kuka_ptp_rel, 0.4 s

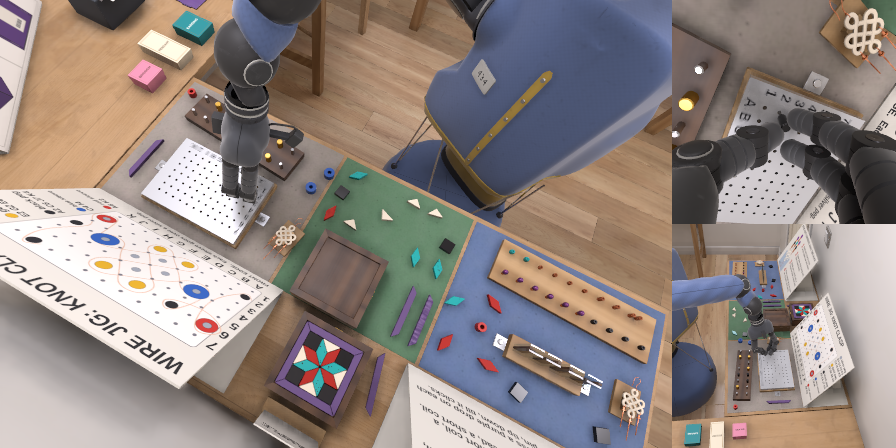R joints 139 25 -121 113 -60 23 124, 732 -56 59, 24 7 -97, 58 79 20, 0, tips 0 -12 176, 15 12 179, -15 8 177. Torso joints 325. Base. Camera 757 255 634, -22 -26 -94, -86 50 6

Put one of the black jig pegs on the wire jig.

PTP_REL {A1 -0.31, A2 -0.01, A3 0.01, A4 0.18, A5 0.09, A6 -0.39, A7 0.18}
